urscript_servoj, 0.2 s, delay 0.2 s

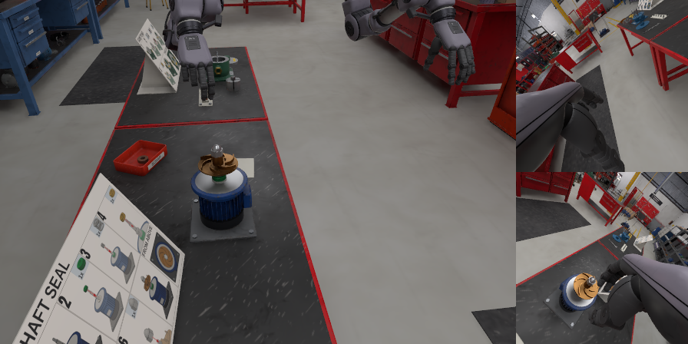R joints -3 18 128 13 -87 12, 435 -326 1149, 0 0 -100, 100 -2 0, 43, tips 15 18 124, 23 76 125, 5 76 126, -11 40 66, -27 38 59. L joints 14 12 109 11 -86 4, 532 326 1150, 0 0 -100, -100 0 0, 96, tips 15 12 123, 26 -105 124, 5 -106 125, -16 -106 122, -40 -102 103. Torso joints 699. Base. Camera 1353 -480 1520, -79 25 -56, 31 95 -1
servoj([-0.0565, 0.3107, 2.2368, 0.2241, -1.5162, 0.2078]) # right
rq_move(142) # right
set_thumb([0.015, 0.018, 0.124]) # right
set_index([0.023, 0.076, 0.125]) # right
set_middle([0.005, 0.076, 0.126]) # right
set_ring([-0.011, 0.040, 0.066]) # right
set_little([-0.027, 0.038, 0.059]) # right
servoj([0.2364, 0.2069, 1.9105, 0.1913, -1.4949, 0.0692]) # left
rq_move(0) # left
set_thumb([0.015, 0.012, 0.123]) # left
set_index([0.026, -0.105, 0.124]) # left
set_middle([0.005, -0.106, 0.125]) # left
set_ring([-0.016, -0.106, 0.122]) # left
set_little([-0.040, -0.102, 0.103]) # left
set_torso([0.699])
set_base([0.000, 0.000, 0.0000])

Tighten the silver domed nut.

servoj([-0.0635, 0.3279, 2.2486, 0.2453, -1.5204, 0.2141]) # right
rq_move(141) # right
set_thumb([0.014, 0.018, 0.125]) # right
set_index([0.023, 0.076, 0.126]) # right
set_middle([0.005, 0.076, 0.125]) # right
servoj([0.2362, 0.2061, 1.9107, 0.1896, -1.4945, 0.0685]) # left
set_base([0.000, 0.000, -0.0003])
